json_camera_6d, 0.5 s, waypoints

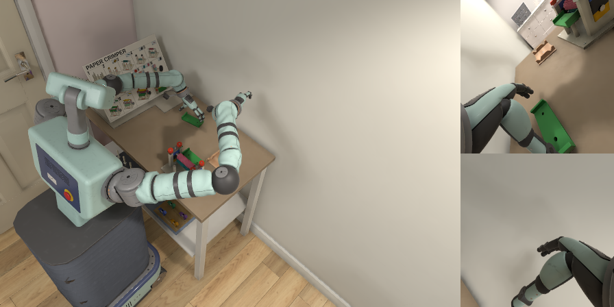R 47 -191 1507, 17 24 96, 50 -86 13, 81, tips 13 -10 103, 18 89 104, 3 90 105. L -193 -184 1814, -10 62 78, -86 -44 24, 81, tips 13 23 96, 18 -101 97, 3 -102 98. Base. Camera 1363, 9 -62 -78
{"right": {"position": [0.047, -0.191, 1.507], "rotation": [-0.850, -0.455, 0.265, 0.498, -0.858, 0.127], "gripper": 0.081, "thumb": [0.013, -0.010, 0.103], "index": [0.018, 0.089, 0.104], "middle": [0.003, 0.090, 0.105]}, "left": {"position": [-0.193, -0.184, 1.814], "rotation": [-0.494, 0.651, -0.577, -0.864, -0.440, 0.244], "gripper": 0.081, "thumb": [0.013, 0.023, 0.096], "index": [0.018, -0.101, 0.097], "middle": [0.003, -0.102, 0.098]}, "base": [0.000, 0.000, 0.000]}

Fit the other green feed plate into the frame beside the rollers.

{"right": {"position": [0.047, -0.191, 1.507], "rotation": [-0.850, -0.454, 0.265, 0.498, -0.858, 0.128], "gripper": 0.081, "thumb": [0.013, -0.010, 0.103], "index": [0.018, 0.089, 0.104], "middle": [0.003, 0.090, 0.105]}, "left": {"position": [-0.194, -0.168, 1.833], "rotation": [-0.486, 0.652, -0.582, -0.869, -0.428, 0.247], "gripper": 0.081, "thumb": [0.013, 0.027, 0.093], "index": [0.018, -0.105, 0.094], "middle": [0.003, -0.106, 0.095]}, "base": [0.000, 0.000, 0.000]}
